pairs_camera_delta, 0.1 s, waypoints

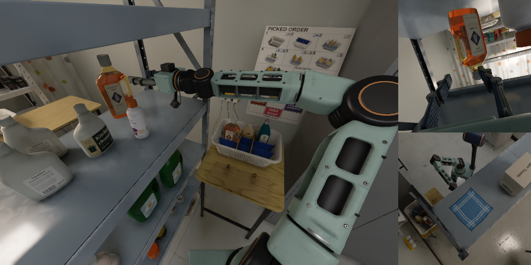R -222 -216 552, -85 -25 46, -52 55 -66, 70. Base. Head 0 40. Camera 1537, 0 -76 -65

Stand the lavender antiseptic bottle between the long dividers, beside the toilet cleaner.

position x=-26 y=-10 z=+0 rotation rx=-0.1 ry=-1.4 rz=-1.0 | base forward=+0 left=+0 turn_left=+0.0 | head pan=+0.5 tilt=-0.1
